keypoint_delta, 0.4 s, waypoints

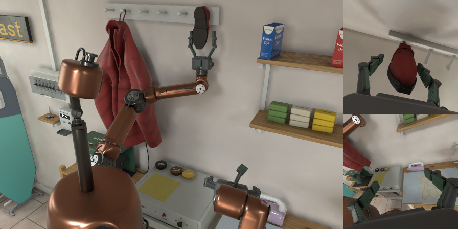R 203 667 810, 23 49 84, 95 6 -30, 138. L 152 262 1492, 1 -99 15, -87 6 49, 108. Camera 1181, -1 43 90, 100 2 0

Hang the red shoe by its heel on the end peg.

R500500500 L474595447501500501501500502
